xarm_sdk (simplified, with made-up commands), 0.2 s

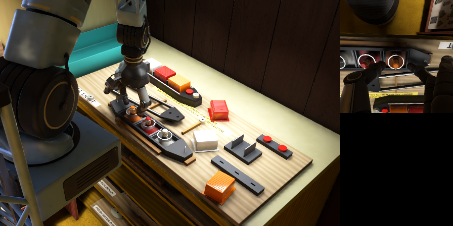R 516 190 79, 2 4 -100, 14 99 5, 56, tips 0 -41 176, 30 117 164, 0 39 178, -30 119 162. Base. Camera -221 -559 827, 63 50 -60, 64 -76 4
arm.set_servo_cartesian([515.7, 190.4, 79.0, 177.3, 0.7, 171.9])
arm.set_gripper_position(314)
arm.move_thumb(0.0, -40.5, 175.5)
arm.move_index(30.3, 116.9, 163.8)
arm.move_middle(0.0, 39.0, 177.9)
arm.move_ring(-30.3, 118.9, 161.8)
base.move(0.0, 0.0, 0.0)

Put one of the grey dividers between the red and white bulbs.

arm.set_servo_cartesian([519.4, 175.4, 110.9, 177.4, 0.7, 165.9])
arm.set_gripper_position(379)
arm.move_thumb(0.0, -47.5, 175.5)
arm.move_index(30.3, 121.9, 159.8)
arm.move_middle(0.0, 46.0, 177.9)
arm.move_ring(-30.3, 123.9, 157.8)
